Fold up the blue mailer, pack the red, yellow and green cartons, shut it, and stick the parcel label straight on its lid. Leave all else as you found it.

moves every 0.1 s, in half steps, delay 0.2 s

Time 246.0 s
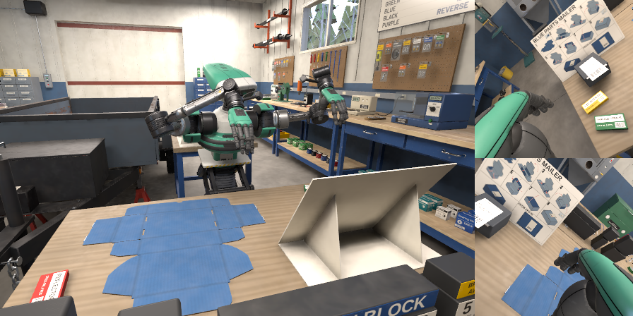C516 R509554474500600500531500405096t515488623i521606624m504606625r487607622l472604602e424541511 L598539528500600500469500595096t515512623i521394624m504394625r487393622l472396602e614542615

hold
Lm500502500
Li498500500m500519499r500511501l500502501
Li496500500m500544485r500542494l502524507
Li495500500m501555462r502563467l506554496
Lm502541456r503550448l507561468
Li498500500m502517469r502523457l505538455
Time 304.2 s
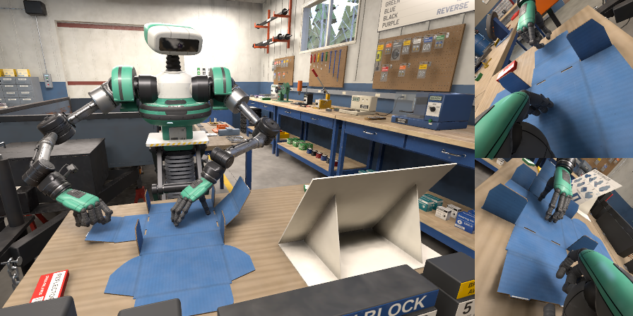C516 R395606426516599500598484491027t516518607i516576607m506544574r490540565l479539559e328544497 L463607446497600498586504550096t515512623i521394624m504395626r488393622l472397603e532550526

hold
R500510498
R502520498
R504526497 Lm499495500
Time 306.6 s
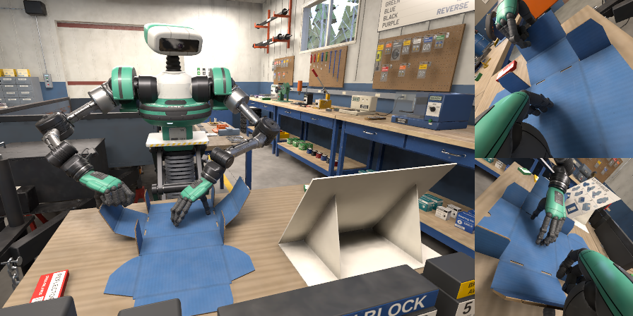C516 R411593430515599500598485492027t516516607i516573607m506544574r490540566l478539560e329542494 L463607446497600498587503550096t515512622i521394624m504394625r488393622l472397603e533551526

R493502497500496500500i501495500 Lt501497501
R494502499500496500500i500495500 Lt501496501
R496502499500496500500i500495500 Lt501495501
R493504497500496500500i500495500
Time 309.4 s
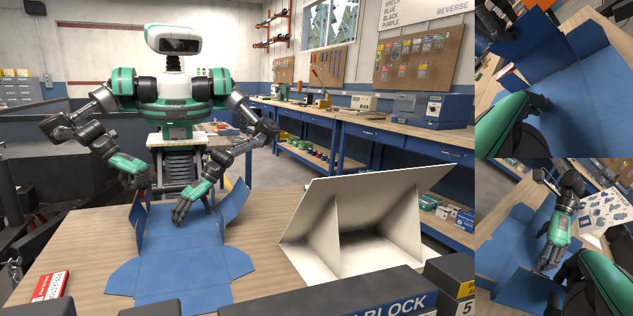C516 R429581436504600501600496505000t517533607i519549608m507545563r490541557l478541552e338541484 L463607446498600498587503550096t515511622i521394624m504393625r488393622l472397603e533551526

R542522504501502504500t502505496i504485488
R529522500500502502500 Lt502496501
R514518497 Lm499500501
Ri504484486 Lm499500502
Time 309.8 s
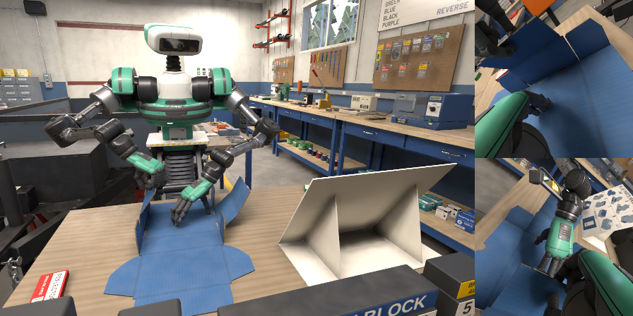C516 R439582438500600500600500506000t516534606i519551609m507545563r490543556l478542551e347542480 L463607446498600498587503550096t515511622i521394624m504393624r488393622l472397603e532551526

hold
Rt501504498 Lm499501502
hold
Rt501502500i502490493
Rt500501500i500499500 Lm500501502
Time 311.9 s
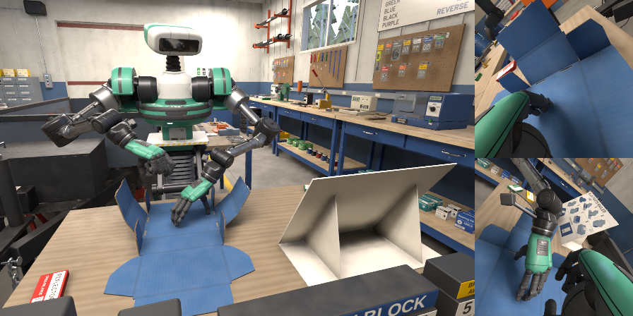C516 R443569438515599499598485491018t517524606i517570608m506544575r490540566l479539559e343541481 L463607446497600498587503550096t516512622i521394624m504394625r488393622l472397603e533551526

R490548559502496500500 Lt501496501
R475552565500490502500
R457542560501484504500
R440534555501480504500 Lt500495501m498501502
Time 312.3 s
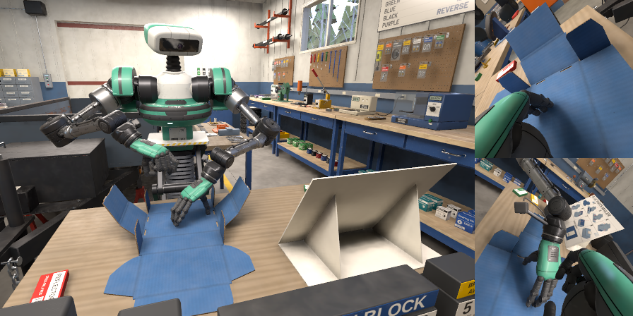C516 R442574447515599500599485493021t517521606i517572608m506544574r490540566l479539559e340543484 L463607446497600498587503550096t516512622i521394624m504394625r488393622l472397603e533551526

R431530551501476506500
R431530549501476506500
R439534541501478506500
R455540528501484504500e472478524
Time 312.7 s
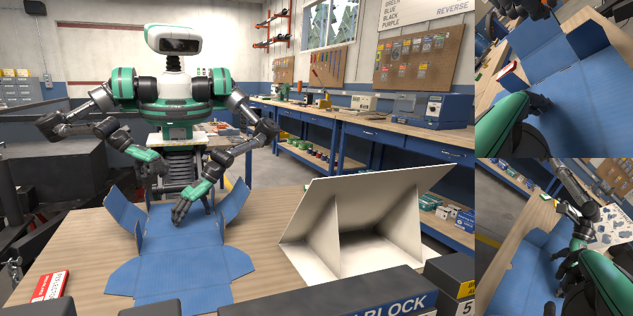C516 R428581461511599502599489510022t517521606i517572608m506544574r490540566l479539559e326539495 L463607446497600498587503550096t515511622i521394624m504393626r488393622l472397603e533551526

R471540516503490504500
R487536505502494502500 Lm499502501
R496526499
R499512496
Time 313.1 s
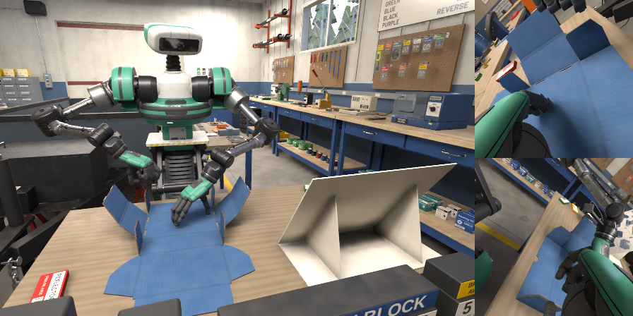C516 R421589466509600503598491518022t517521606i517572608m506544574r490540566l479539559e322536499 L463607446497600498587503550096t515511622i521394624m504393626r488393622l472397603e532550526

hold
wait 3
R501502494
R500502492
hold
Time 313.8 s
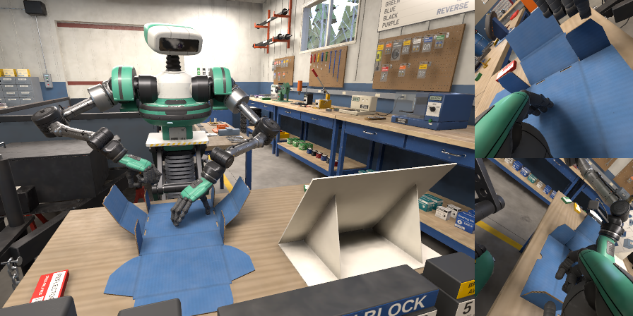C516 R421590466509600503598491519022t517521606i517572608m506544574r490540566l479539559e322537499 L463607446498600498587503550096t515512622i521394624m504394625r488393622l472397603e532550526

hold
Lm500502502
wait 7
R499506496t500501500i500499500
R501528496 Lm499502501
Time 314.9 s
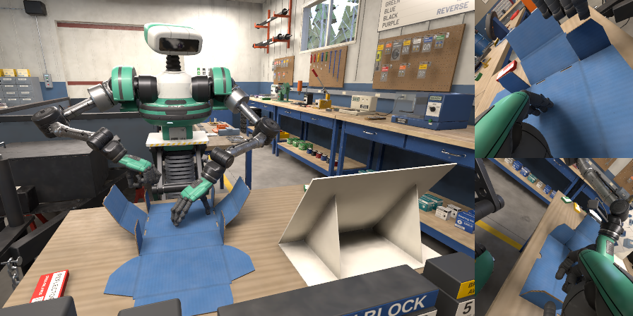C516 R421590465509600503598491519022t517521606i517572608m506544574r490540566l479539559e322537499 L463607446497600498587503550096t515512622i521394624m504394625r488393622l472397603e532550526

R503548495t500504499i501496498m500500499r500500499l500501499
R503550495t500501500i500499500m499500500r500500499l500501500
R503536495t500503499i500497499m500500499 Lm499502502
R501520496500500502500t500500501i500500501m500500501r500500501l500500501
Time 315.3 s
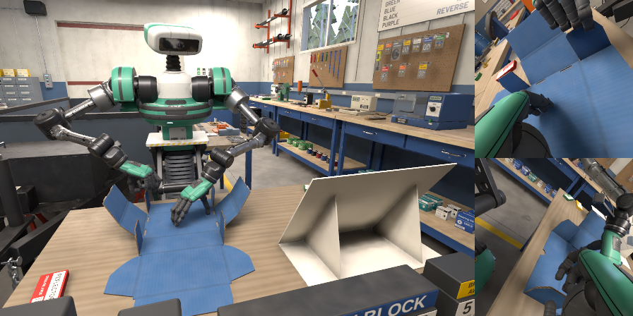C516 R421598465509600503598491519018t517524606i517569607m506544574r490540566l479539559e324540499 L463607446498600498587503550096t515512622i521394624m504393625r488393622l472397603e532550526

Rt500501500i500498500m500500503r500500501
Rt500503499i500496499m500500501r500500498l500500498
Rt500507498i501493498m500501498r500500497l501500497
Rt501507498i501493498m500500497r500500497
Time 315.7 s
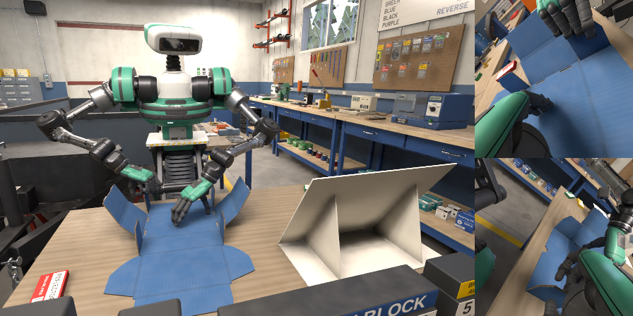C516 R421599465508600502598492519015t517525606i517567607m506543569r490540566l479539559e324541499 L463607446498600498587503550096t515511622i521394624m504393625r488393622l472397603e532550526

Rt501506499m500500497r500500497l501501497
Ri501496499m500500497r500500497
Rt500503500r500500497l500500498
Rt500504500i500497500m500501498r500500497l500500498
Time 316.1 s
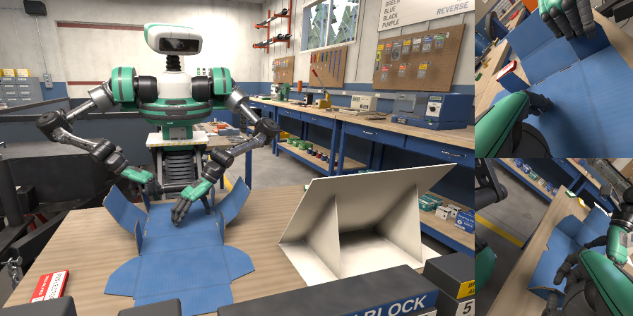C516 R421600465508600503598492519005t518532604i518561605m506544566r490540562l479540556e325541499 L463607446497600498587503550096t515511622i521394624m504393625r488393622l472397603e532550526

Rt500505499i500497500l500500498
Ri500496500m500501499r500501497l500501498
Rt501504499i501496500l500501498
Rt501504499
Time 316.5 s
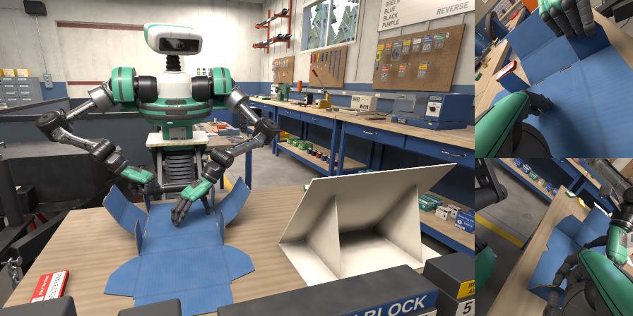C516 R421600465508600503598492519000t518536604i519557605m506545563r490540559l479540553e325541499 L463607446497600498587503550096t515511622i521394624m504393625r488393622l472397603e532550526

Rt500505499i500497500r499501499l500501499
Rt500505499i500497500
Ri500497499r500501499
Rt501505498i501496498r500502499
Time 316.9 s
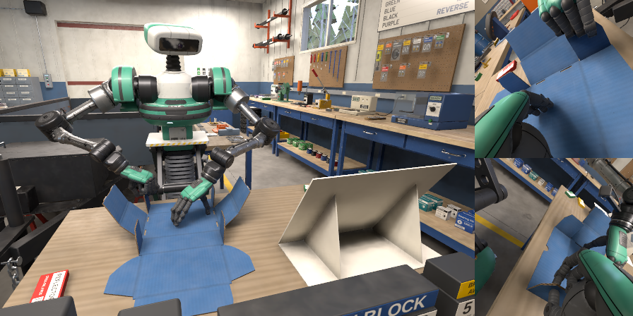C516 R421600465508600503598492519000t518538605i519554606m506545563r490541557l478542551e325541499 L463607446497600498587503550096t515511622i521394624m504393625r488393622l472397603e532550526

Ri501495498
Rt501505498
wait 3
R504500491502500500500
R508492478504500499500
R512484467504500501500
R514484460504500501500
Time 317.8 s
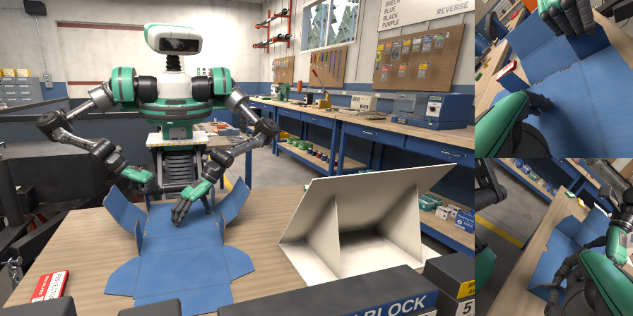C516 R421600465508600504598491519000t518539605i519553606m506545563r490543556l478542551e325541499 L463607446498600498587503550096t515511622i521394624m504393625r488393622l472397603e532550526

R516488458504500501500
R515490456504500501500 Lm500503501
R517494456504500501500 Lm501503501
R517500456506500501500
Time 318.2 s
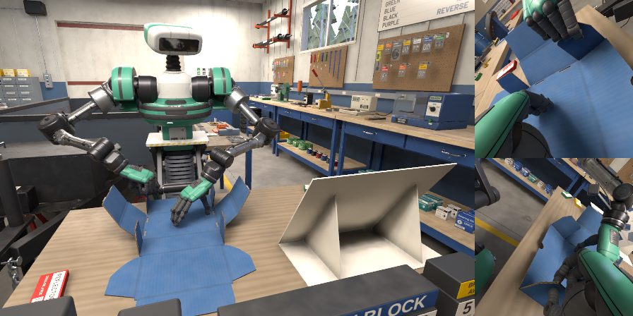C516 R424597458507599507598491519000t519539605i519553607m506545563r490543556l478542551e331544494 L463607446498600498586503550096t515511622i521394624m502393625r488393622l472397603e532550526

R517506456506500501500 Lm502504502
R516510458504500501500
R516516460504500501500 Lm502504502
R517520462504500501500 Lm502504502
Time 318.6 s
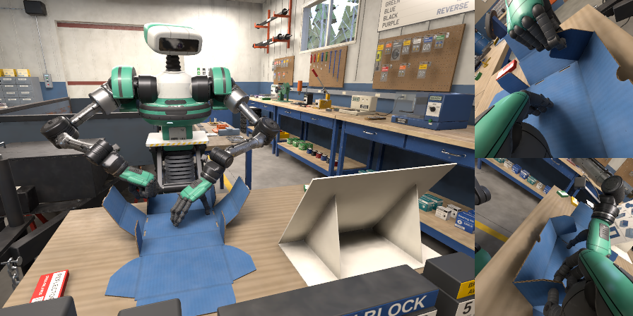C516 R427596451507599511598491519000t519539605i519553607m506545563r490543556l478542551e336546490 L463607446498600498586503550096t515511622i521394624m503393625r488393622l472397603e532550526

R515524464506500501500 Lm502505502
R514526469504500501500 Lm503505502
R511524475504502501500
R508520482
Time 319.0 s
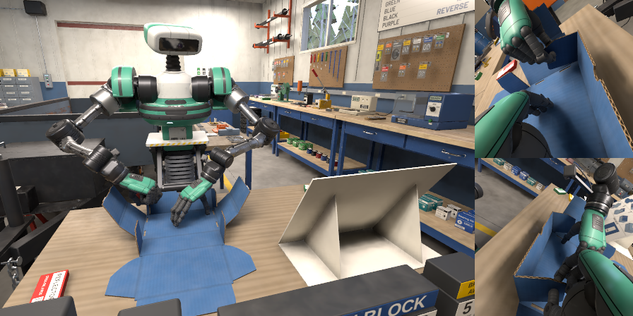C516 R430599445506599515598491519000t518538605i519554607m506545563r490543556l478542551e344548486 L463607446498600498586503551096t516511622i521394624m503393625r488393622l472397603e532550526

R505516487
R503510493500500500500t500507498i501494497
Lt499496501m502506502
hold
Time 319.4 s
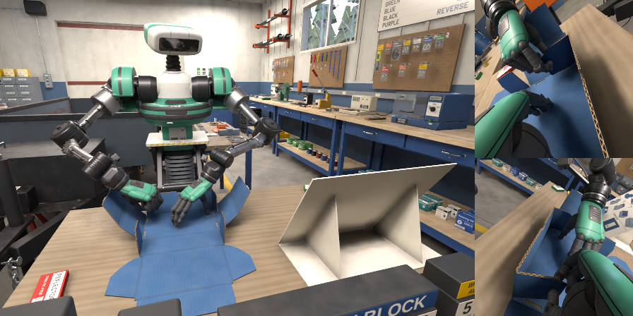C516 R431602441506598517598491518000t518538605i519554607m506545562r490543556l478542551e348549484 L463607446498600498586503551096t516511622i521394624m504393625r488393622l472397603e532550526

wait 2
Rt500503499i500497499
Rt500499500i499500500
Ri500501500
Rt500498500i500502500 Lm502506502
Rt500497500i500503500 Lt498496501
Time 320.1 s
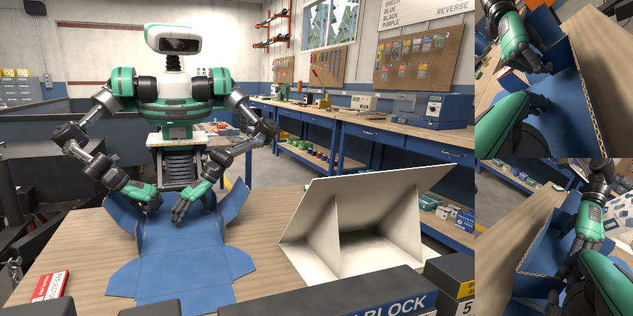C516 R431603441506598517598491518000t518537606i519554607m506545563r490543556l478542551e348549484 L463607446498600498586503551096t516511622i521394624m504393625r488393622l472397603e532550526

Rt500494501i499508500m500499504r500499502l500499501 Lm502507502
Rt500489501i499512500m500498507r500498506l500498505
Ri499510500m500498507r500499504l500499503
Rm500500506r500497504l501499505 Lt498496500
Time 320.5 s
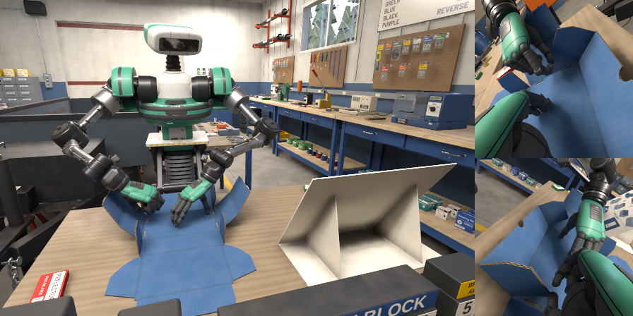C516 R431603441506598517598491518004t518533606i519560607m506544565r490542557l478541552e348549484 L463607446498600498586503551096t516511623i521394624m504393625r488393622l472397603e532550526

Ri499502500m500500504r500498504l501499504
Rm500501503 Lm503507502
Rt500501499m500500502r500501504l500499502 Lt498496501
R503478495r500500502
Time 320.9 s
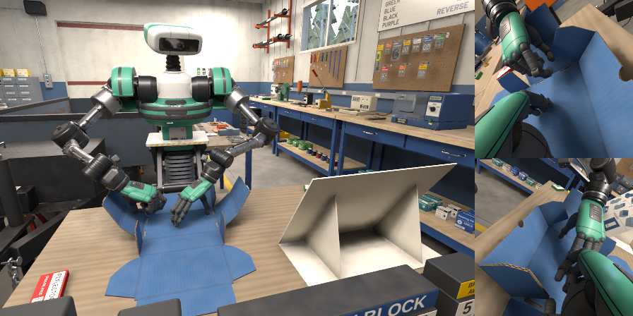C516 R432603441506598517598491518015t518525607i517568607m506543573r490539563l479539558e348549484 L463607446498600498586503551096t516511622i521394624m504393625r488393622l472397603e532550526

R507444494498500500500r500501501 Lt497496501
R508428482494502499500e490472484 Lt497495501
R508438461487504499500
R507456433481508498500 Lt497495501
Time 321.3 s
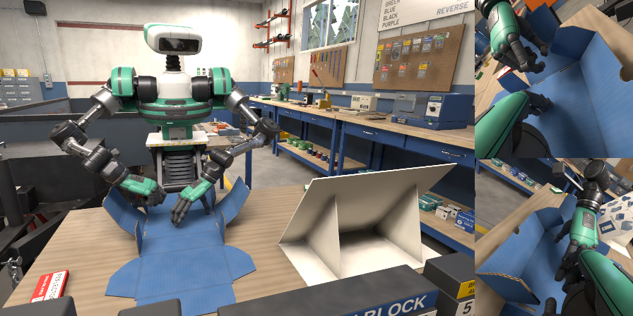C516 R433593440506599514598491518014t518526606i517568607m506543574r490540566l478539559e347546482 L463607446498600498586503551096t516512622i521394624m504393625r488393622l472397603e532550526

R506474411473510495500
R505486397467510497500
R506492392464512495500 Lm502507503
R506502401469510496500
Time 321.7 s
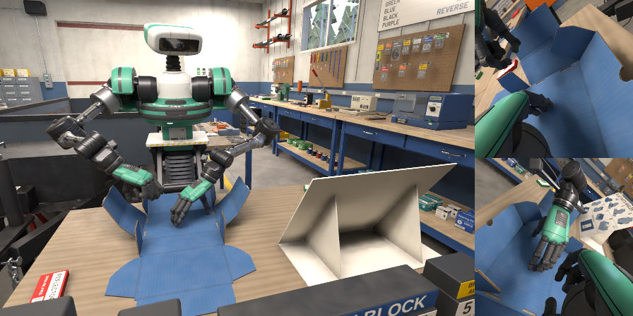C516 R434586422509600496599492513014t518526606i517568607m506543574r490540566l478539559e350543478 L463607446498600498586503551096t516511622i521394624m504393625r488393622l472397603e532550526

R503514418473508497500 Lt496495501
R503524444481506498500 Lm502508502
R500528471489504498500
R500524488
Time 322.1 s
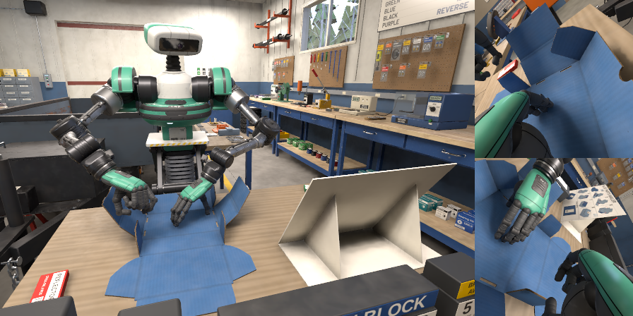C516 R435588405510597477599492509014t518526606i517568607m506543574r490540566l478539559e356543476 L463607446497600498586503551096t516511622i521394624m504393626r488393622l472397603e532551526

hold
R502504498
hold
hold
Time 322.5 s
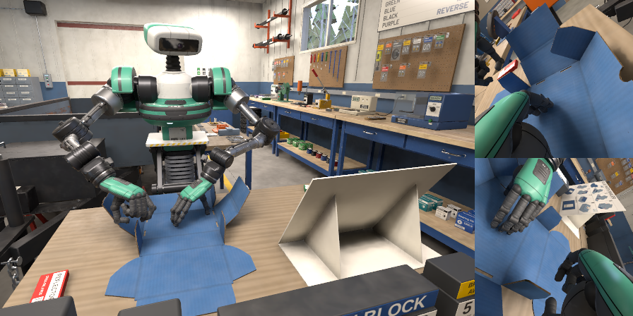C516 R435590403510596475599492508014t518526606i517568607m506543574r490540566l478539559e356544476 L463607446497600498586503551096t515511622i521394624m504394626r488393622l472397603e532551526

Lt496496500
hold
hold
R500502498 Lt497495501
hold
hold
Lm502507501
Lt497495501
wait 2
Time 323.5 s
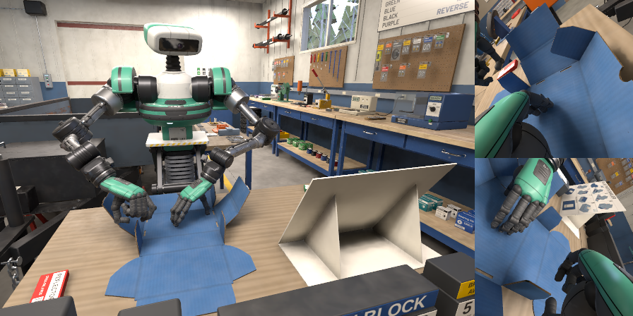C516 R435591403510596475599492508014t518526606i517568607m506543574r490540566l478539559e356544477 L463607446498600498586503551096t515511622i521394624m504394625r488393622l472397603e532551526

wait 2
Lm503508503
hold
R501518496
R502542491
R504552491
R504542491502498500500
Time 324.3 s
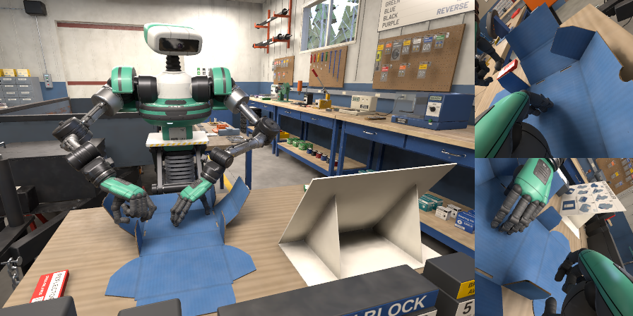C516 R435593403510596475599492508014t518526606i517568607m506543574r490540566l478539559e358545477 L463607446498600498586503551096t515511622i521394624m504393625r488393622l472397603e532550526

R501526494
hold
R500510498m500501503
R500510498500500502500
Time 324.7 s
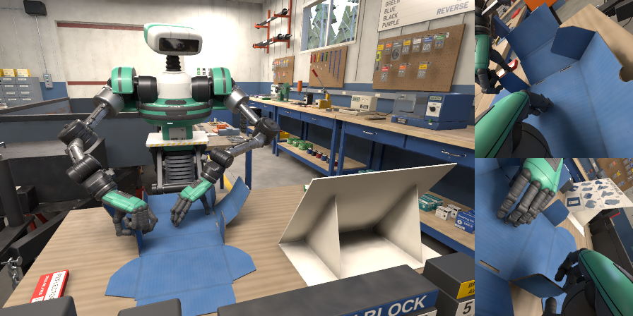C516 R435599402511596475599491509014t518526606i517568607m506543572r490540566l478539559e361546477 L463607446498600498586503551096t515511622i521394624m504393625r488393622l472397603e532550526

Rt500505500i501496500
Rm500500503
Ri500496500m500500502 Lm502509502
Ri500496500
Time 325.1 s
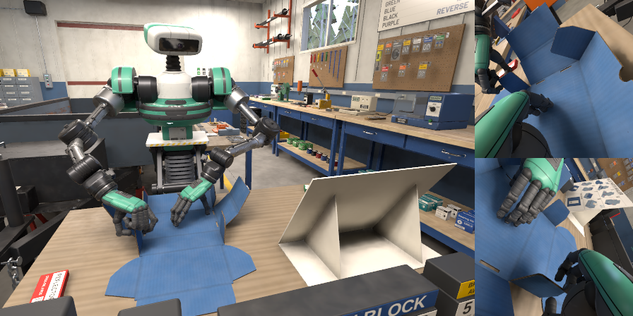C516 R435599402511596475599491509013t518527606i517567607m506543572r490540566l478539559e361546477 L463607446498600498586503551096t515511622i521394624m504393625r488393622l472397603e532550526

Ri500496500 Lt498496501
Rt500501500i501496500
Rt500503500i501496500
Rt500503500i500496500
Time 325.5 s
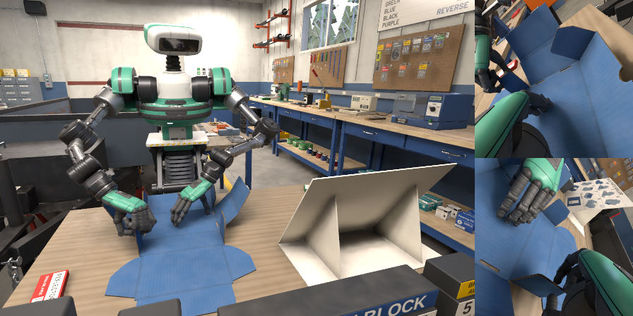C516 R435599402510596475599492509006t518531606i518562607m507543572r490540566l478539559e361546477 L463607446498600498586503551096t515511622i521394624m504393625r488393622l472397603e532551526

Rt500503500i500496500
Rt500503500i500496500
Rt500503500i501496500
Rt500503500i501496500 Lm503508502
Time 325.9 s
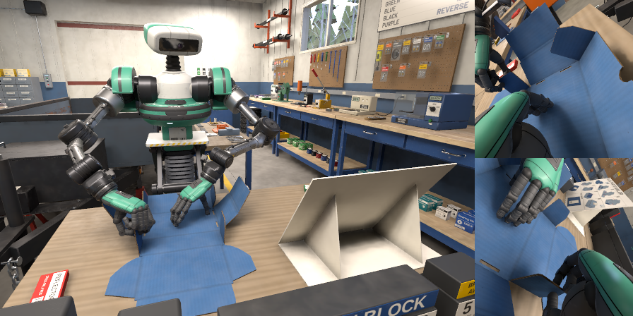C516 R435599402510596475599492509000t518535606i519557608m507543571r490540566l478539559e361546477 L463607446498600498586503551096t515511623i521394624m504394625r488393622l472397603e532551526

Rt500503500i501496500 Lt498496500
Rt500503500i500497500
Rt500501498i500497498 Lt498496501
Rt501505496i501493495m500501500r500500498l501501498 Lt498497501m503509502
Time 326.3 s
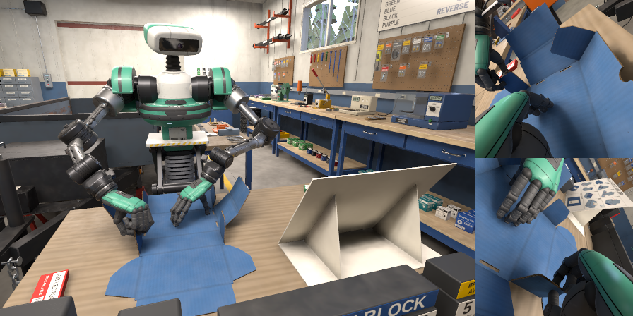C516 R435599402510596475599491509000t518537607i520553608m507543572r490540566l478539559e361546477 L463607446498600498586503551096t515511622i521394624m504393625r488393622l472397603e532551526

Rt501509494i502490493m500500497r500500497
Ri502490493m500500497l501501497
Rt501510495i502489494m500500497r500500497
Rm500500497r500500497l500500498 Lt498496501
Rm500500497l500500498
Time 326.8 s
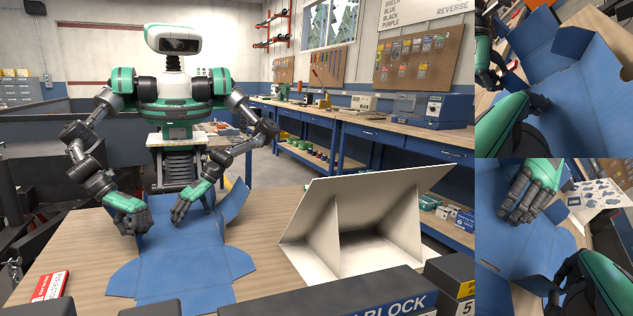C516 R436600402511596475599491509000t518538605i520552607m507543568r490540563l479540557e361546477 L463607446498600498586503551096t515511623i521394624m504394625r488393622l472397603e532551526

Rm500500497r500500497l500500498 Lt498496500
hold
Rm500501498r500501497l500501498
R500502508 Lt498496501
